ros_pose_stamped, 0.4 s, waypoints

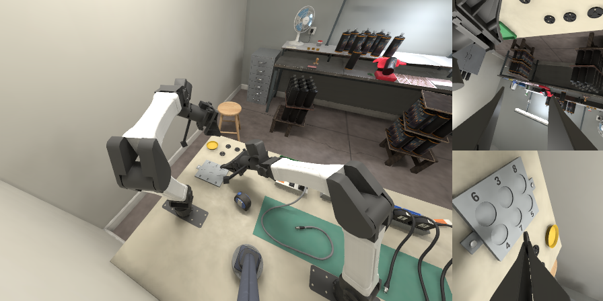R 286 220 880, 22 78 -58, 14 56 82, 3. L 339 286 1029, 56 -62 -54, 68 72 -13, 55. Camera -88 34 1445, 61 29 -74, 43 -90 0
right_pose: {position: {x: 0.2861, y: 0.2199, z: 0.8797}, orientation: {x: 0.113, y: 0.881, z: 0.454, w: 0.067}}
right_gripper: {position: 0.0030}
left_pose: {position: {x: 0.3390, y: 0.2856, z: 1.0287}, orientation: {x: 0.296, y: 0.827, z: -0.227, w: 0.421}}
left_gripper: {position: 0.0548}

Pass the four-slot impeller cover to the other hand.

right_pose: {position: {x: 0.2864, y: 0.2230, z: 0.8470}, orientation: {x: 0.122, y: 0.888, z: 0.439, w: 0.066}}
right_gripper: {position: 0.0000}
left_pose: {position: {x: 0.3389, y: 0.2855, z: 1.0288}, orientation: {x: 0.294, y: 0.828, z: -0.227, w: 0.420}}
